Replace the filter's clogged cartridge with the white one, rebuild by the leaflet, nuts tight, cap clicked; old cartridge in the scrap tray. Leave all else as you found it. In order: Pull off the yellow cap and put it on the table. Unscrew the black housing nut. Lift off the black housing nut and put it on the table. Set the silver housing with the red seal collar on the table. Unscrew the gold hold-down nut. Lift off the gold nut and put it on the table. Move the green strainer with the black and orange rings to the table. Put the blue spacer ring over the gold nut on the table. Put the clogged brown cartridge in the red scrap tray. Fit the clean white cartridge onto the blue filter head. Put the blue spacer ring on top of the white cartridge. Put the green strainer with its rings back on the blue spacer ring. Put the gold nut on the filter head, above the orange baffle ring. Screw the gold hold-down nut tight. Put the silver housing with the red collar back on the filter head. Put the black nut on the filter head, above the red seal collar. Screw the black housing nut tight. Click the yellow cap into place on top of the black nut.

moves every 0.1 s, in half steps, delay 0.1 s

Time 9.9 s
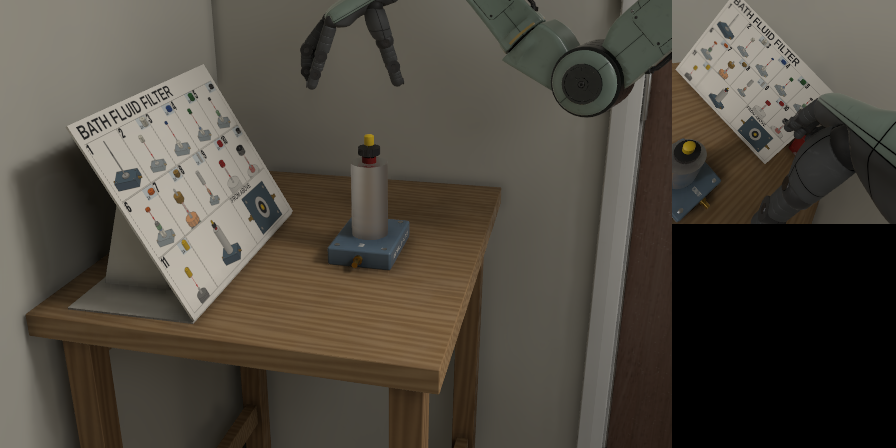C521 R505566577500600500400500501115t519487648i527625649m505626650r484626645e592561543

hold
R500494500
R500480500e500482500
R500464500e500464500
R500454500e500456500
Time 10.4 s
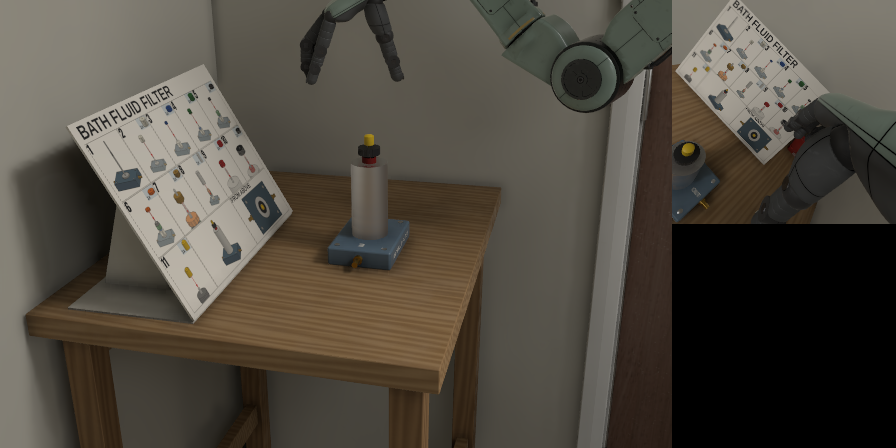C521 R505563577500600500400500501115t519487648i527625649m505626650r484626645e591560544

R502456499e500458500
R500462500e502462499
R500478500e503472497
hold
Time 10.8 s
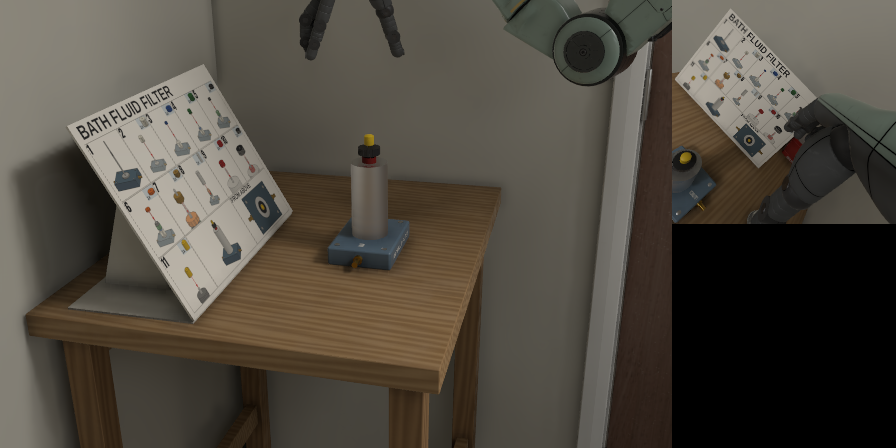C521 R505554577500600500400500501115t519487648i527625649m505626650r484626645e591550544

hold
hold
hold
hold
R501492497t500503501i500497501m500497500r500497500
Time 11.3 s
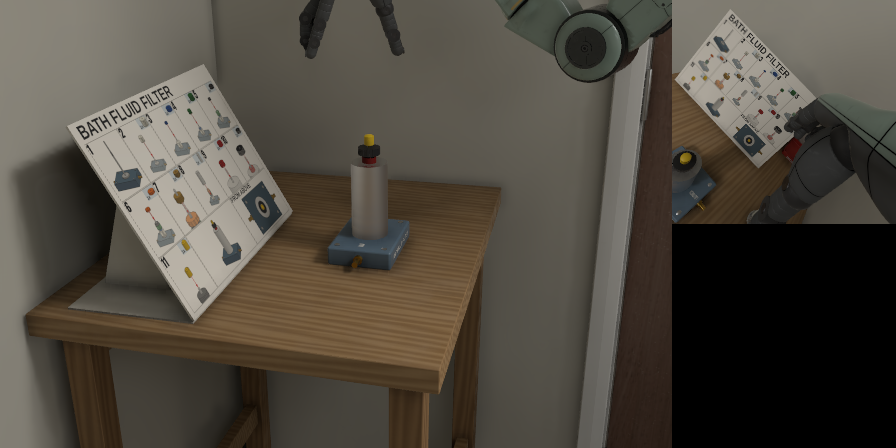C521 R505554577500600500400500501115t519487648i527625649m505626650r484626645e592549543

R500486494500502500500t500506501i500494501m500493500r500493500
R500488489500504500500t500509501i500491501m500491500r500491500
R503492484500504500500t500510500i500490500m500490500r500490500
R505498477500506500500t500510500i500490500m500490500r500490500
